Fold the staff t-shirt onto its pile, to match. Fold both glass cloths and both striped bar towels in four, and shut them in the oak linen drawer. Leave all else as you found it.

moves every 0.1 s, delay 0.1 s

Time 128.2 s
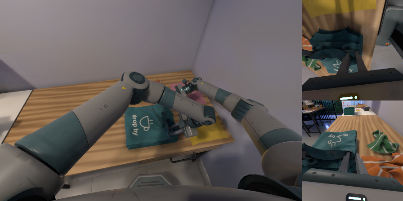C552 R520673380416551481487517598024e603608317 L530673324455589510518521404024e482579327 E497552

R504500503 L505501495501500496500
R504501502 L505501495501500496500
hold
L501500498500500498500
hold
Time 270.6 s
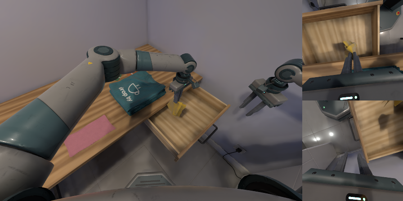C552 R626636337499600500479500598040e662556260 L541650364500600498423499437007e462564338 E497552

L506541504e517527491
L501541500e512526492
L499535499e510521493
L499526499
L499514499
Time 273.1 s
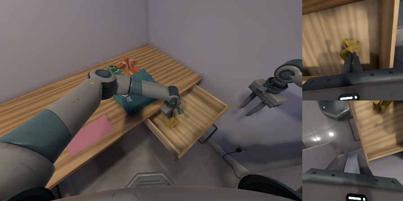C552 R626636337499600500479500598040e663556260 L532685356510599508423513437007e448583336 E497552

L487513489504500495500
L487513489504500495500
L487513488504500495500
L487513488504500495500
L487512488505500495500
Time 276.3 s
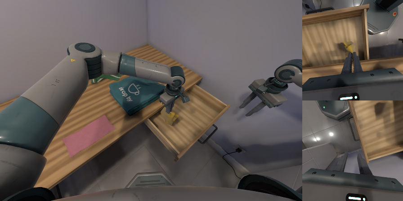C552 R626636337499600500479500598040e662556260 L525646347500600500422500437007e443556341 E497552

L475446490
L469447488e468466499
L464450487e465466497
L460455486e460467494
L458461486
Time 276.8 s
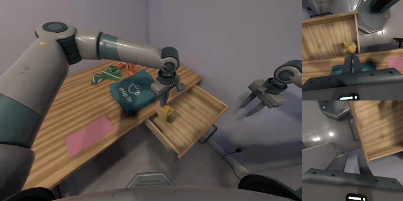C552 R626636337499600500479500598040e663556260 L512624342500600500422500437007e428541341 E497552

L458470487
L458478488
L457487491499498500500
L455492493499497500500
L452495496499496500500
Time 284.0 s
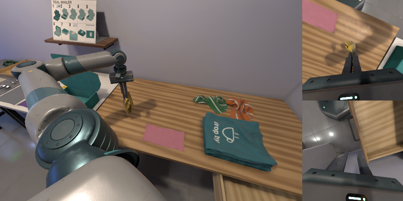C542 R658639186500600501568500573040e617559112 L461627399500600500402500480003e389559355 E552542

L540500495500510500500
L545501495500512500500
L543502495500513500500
L537502495500514500500
L529503496500514499500
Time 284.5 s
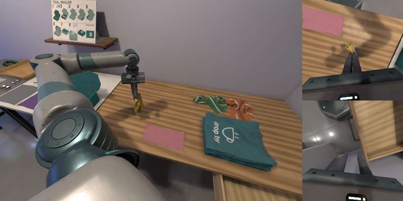C542 R658639186500600501568500573040e617559112 L478627397499600500400499497003e400556366 E552542

L520505497500513499500
L511508498500512499500
L502518499
L495528501500504499500
L489533502500501497500
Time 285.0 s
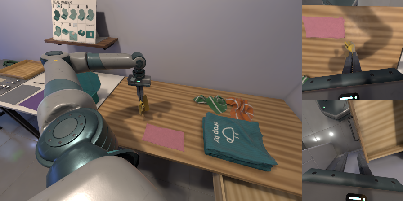C542 R658639186500600501568500573040e617559112 L483634397500600499401500513003e404555369 E552542

L485533503499500494500
L481530503498500491500
L477528504498500489500e476507479
L473525504498500488500e475509477
L471524504497500488500
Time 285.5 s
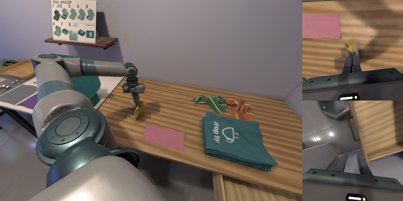C542 R658639186500600501568500573040e617559112 L475647399512599496402512513003e395557361 E552542

L470524504497500488500
L470524504497500488500
L470523504497500487500
L470522504497500487500
L470522504497499486500
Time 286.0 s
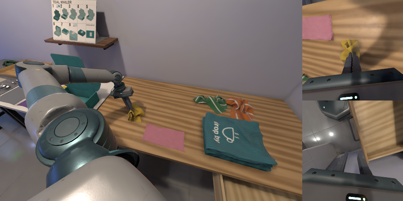C542 R658639186500600501568500573040e617559112 L462658401531595490406532512003e386560353 E552542

L471522504497499486500e490512487
L472521504497500487500e492516488
L474518504498500488500e494519490
L478512503499500491500e493527486
L483509501499500494500e493537482
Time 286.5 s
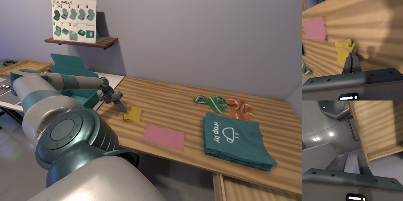C542 R658639186500600501568500573040e617559112 L450667403548587486413549509003e383567347 E552542

L492505500499500496500e496534485
Le499520492
L500501499
hold
hold
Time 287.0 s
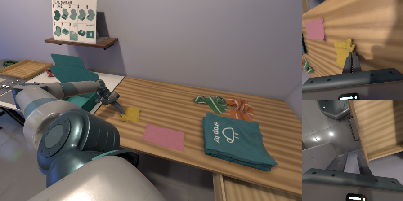C542 R658639186500600501568500573040e617559112 L449669403551585485415552509003e382576343 E552542

L499499499
L499499499500500500505
L498499500
L496498500500500500511e499503498
L495497501e499505497
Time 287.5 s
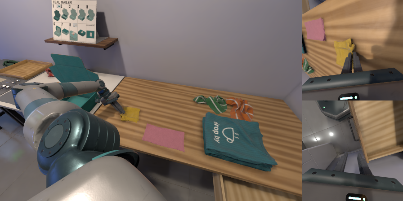C542 R658639186500600501568500573040e617559112 L448669403551585485415552509018e382576343 E552542

L493497500500500500507e498508494
L493497501e499508495
L494497501500500500503e499505496
L494494501501500502500e498500497
L493489501501500504506
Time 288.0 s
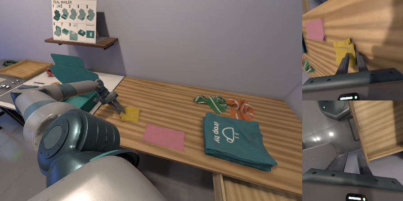C542 R658639186500600501568500573040e617559112 L446668404550585486415552509028e381578341 E552542

L491481501502500508500
L489475501503500511507
L491469501504500514500
L494466500504500515503
L500463500504500516500
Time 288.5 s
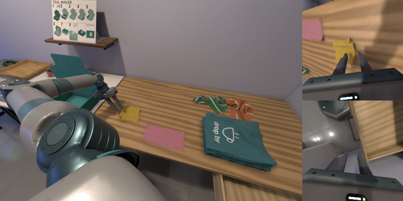C542 R658639186500600501568500573040e617559112 L442657405535593490407536511044e378570340 E552542

L505463499504501516503e503482509
L512462499504501516500e506485512
L517463498504500516500e511487518
L522464497504500516500e515486523
L524467497503500514503e519489526
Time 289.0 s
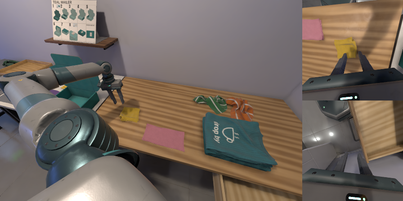C542 R658639186500600501568500573040e617559112 L447640404512599497401512513047e381563346 E552542

L522473497503500511500
L517480498502500508500
L509490497
L503495498
hold
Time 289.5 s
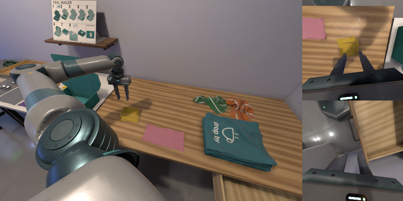C542 R658640186500600501568500573040e617559112 L454633403500600500401500513050e386561352 E552542

hold
hold
R495497505500498500500 L502499499
R490494513500495500503 L505499497
R482489524500491500500 L510500495500501500500
R475486533500488500500 L514500494500501500503
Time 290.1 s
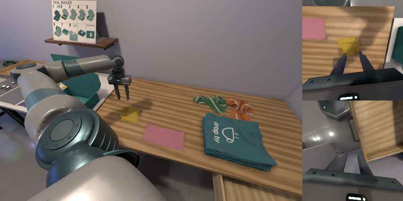C542 R656638189500600501565499576043e618560114 L455633403500600500401500513050e387561353 E552542

R469484541500485500500 L517500493500501500500
R465483545500483500504 L519500492500501500500
R463484547500483500500 L519500491500502500500
R463485547500483500500 L519500491
R463486547500483500500e526507544 L519499490
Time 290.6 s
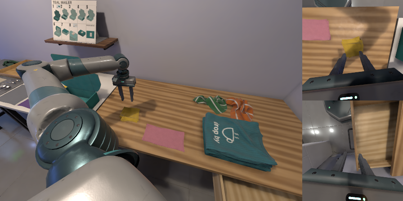C542 R642632208500600500546499589047e627563126 L463634400499600500401499515053e391559357 E552542

R463488547500483500504e526506547 L519500490500501500503
R462489546500482500500e525505550 L519500490500502500500
R462490545500482501500 L520500490
R462491545500483501500 L519500490
R462493545500483501504 L519501490500501499500
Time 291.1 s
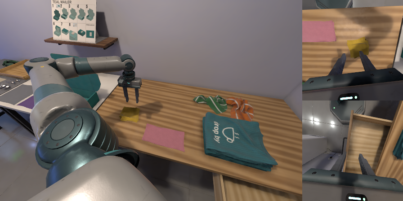C542 R626626229500600500520500598051e639565148 L472633396499600500401499517056e395558361 E552542

R462494544500483500500 L519501489500502499500
R461495544500482500500 L519501489500502500503
R461496543500482500500 L519501489500502500500
R461497543500483500504e507501566 L519501489
R461497542501483500500 L520501489
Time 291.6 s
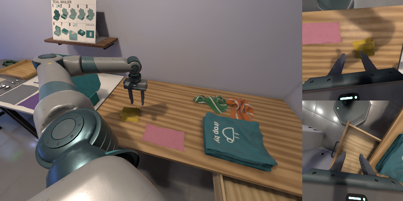C542 R609624249501600499493501600059e645568177 L480634391499600500402499520059e401556365 E552542

R461497542501483500500 L519501489500501500500
R460498542501483500500 L519501489499502500500
R461500541501483500500 L519501489
R460501541502484499500 L520502489498501500500
R460502540503485498500 L520503489498501500500
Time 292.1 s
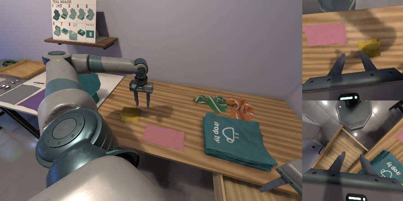C542 R592623269501600500468500595059e643569206 L489635387499600499402499522059e408555370 E552542

R460504540504485497500 L519504488497501500500
R460506540505485497500 L518505488497501500500
R460508540505485497500 L519506488497501501500
R459510540505485497500 L519506488497501501500
R459511540504485497500 L520507488497501501500
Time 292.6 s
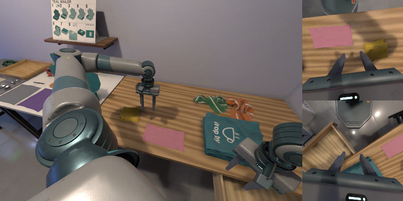C542 R575626287505600506447498585059e634571231 L497638382498600495403499523059e417554375 E552542

R459513539504485497500 L519508488497501500500e523497512
R459514538505485496500 L518510487497501500500e524497512
R459516538505485496500 L518510487497501500500e523498510
R458518538505485497500 L519511487497501500500e525500510
R458519538504485497500 L519511487497501500500
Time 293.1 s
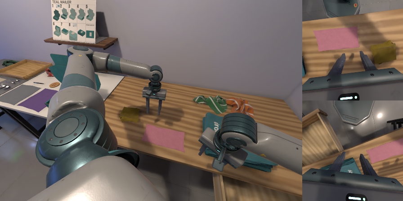C542 R557633306509599513428497570059e619575252 L506643377497599490403499525059e427554380 E552542

R459521537504485497500 L519512487497500501500
R458522537505485497500 L519512487497500501500
R458523537505485497500 L519513487497501500500
R458525537505485497500 L518514486497501500500
R458526536504485497500 L518514487497501500500
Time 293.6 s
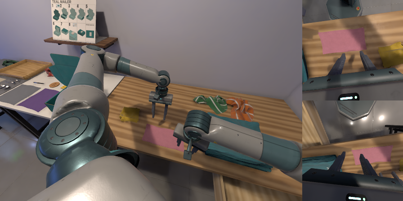C542 R538643323510597520414498551059e603578267 L514649371495599485403499526059e438555383 E552542

R458527536504486497500 L518514487497501501500
R460526534504486497500 L517513487497501501500
R463525530504487498500e462514517 L517513488e524503506
R470520523504489498500 L513510490498500500500
R479514517503493499500 L509506492
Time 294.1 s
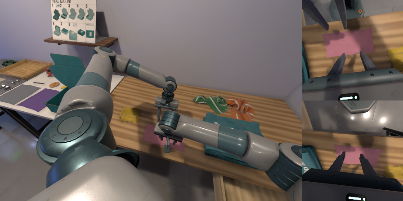C542 R521655339509596527405500532059e585583276 L522656366494598481404499527059e449557385 E552542

R489507509502496500500 L505503495
R495502503
hold
R500499498501500500500
hold
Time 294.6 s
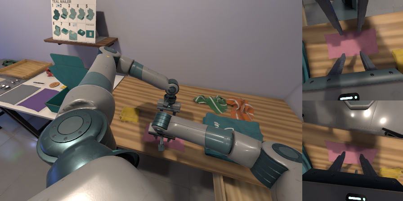C542 R517658342508595529404500527059e582584278 L524657365494598480404500527059e450558386 E552542

R500499499
hold
hold
R501499498
hold
R501499498
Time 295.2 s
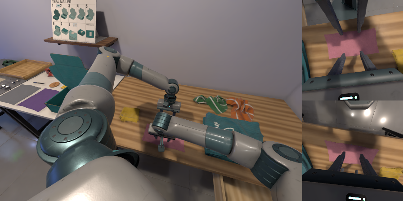C542 R517658342509595530404500527059e583584277 L524657365494598480404500527059e450558386 E552542

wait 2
R500500499 L500500498
R500502499 L499502498
R500505499 L499505497
R500507499 L499508497
R500509499 L500510497
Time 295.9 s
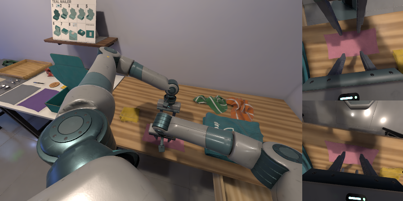C542 R517660342509595530404500527059e583585277 L524659365494598480404500527059e450558386 E552542

R500509499 L500512497
R500510500 L500512497
R500510500 L499512498
R500511499 L499512498
R500511499 L499512498
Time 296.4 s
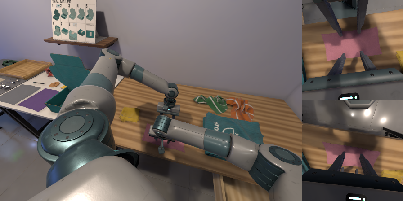C542 R517664343509595530404500527059e582587277 L523665364494598480404500527059e452561386 E552542

R500512498 L500511498
R500512499 L500511499
R500511498 L500511499
R500510499 L500510499
R499508499 L500508499
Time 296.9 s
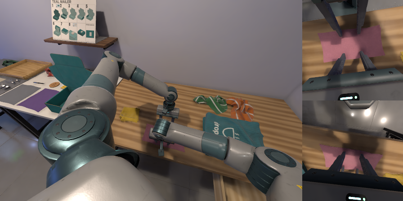C542 R517670342509595530404500527059e581590276 L523670364494598480404500527059e453563386 E552542

R499505499 L500505499
L500503498
R500502498
hold
hold
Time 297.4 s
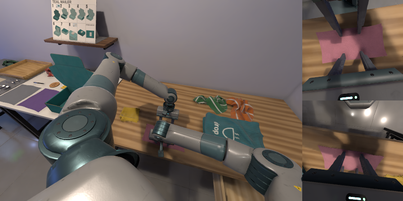C542 R517672343509595530404500527059e581591276 L524672364494598480404500527059e454564386 E552542

R501502498499500500494 L500500498500500500494
R501502498499500500490 L500500498500500500490
R501502498500500500490 L501500498500500500493
R502502497500500500490 L501500498499500500490
L501500498
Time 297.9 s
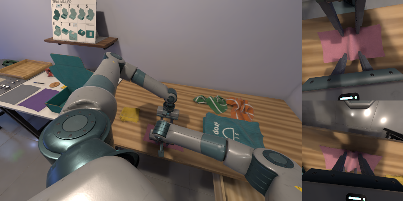C542 R517672343508595530404500527039e581591276 L524672364494598480404500527039e454564386 E552542

R503502497499500500491 L501500498500500500490
L502500497
R503501497500500499493 L502500497500501500494
hold
R502501497500500499492 L501500498500500500492
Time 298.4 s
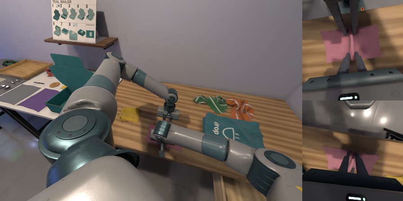C542 R518671342509595530404500527023e582590276 L525672363494598480404500527023e455564386 E552542

R502501497 L501500498
R502501497500500500494 L501500498500500500494
L501500498
R503501497500500500495 L502500498500500500495
R503501497499500500495 L502500497500500500495
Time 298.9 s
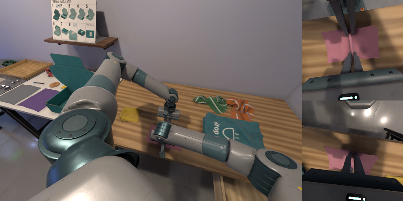C542 R519671342509595530404500527009e582590276 L525672363494598480404500527004e456564386 E552542

hold
hold
hold
L500500499500500500490
hold
hold
